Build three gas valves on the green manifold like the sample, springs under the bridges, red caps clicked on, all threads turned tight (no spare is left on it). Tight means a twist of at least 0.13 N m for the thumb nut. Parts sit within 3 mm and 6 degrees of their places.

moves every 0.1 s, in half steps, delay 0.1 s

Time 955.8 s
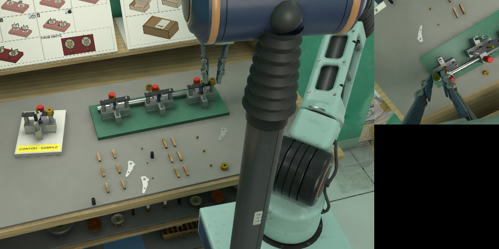C542 R525722545500600500401500510020e589637486

R500500500500612500500
R500500500498614500500
R500500500498616500500e477470490
R500500500500618498500
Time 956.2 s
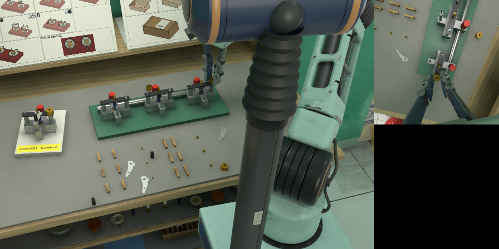C542 R525722545499600500443500582019e585631484

R500498500500618498500e475470490
R500498500498618498500
R500498500498614500500
R500498500498616500500e471474489
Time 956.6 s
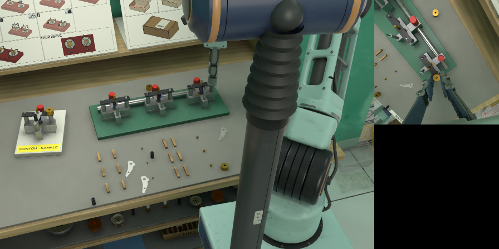C542 R525722545500600500518500598019e581626482

R500498500498616500500
R500498500498614500500e469478489
R500498500500616498500
R500498500500618498500e469480489
